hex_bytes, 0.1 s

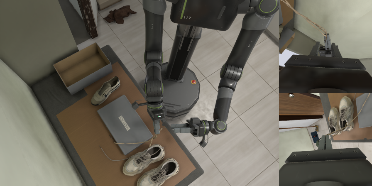R 94 1021 239, 10 73 -67, -24 67 70, 2. L 178 1032 252, -99 -10 -7, 12 -83 -54, 40. Camera 1381, 1 92 38, 100 -2 0

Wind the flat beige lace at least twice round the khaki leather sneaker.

800800800800800800FFF800800800800800800A20
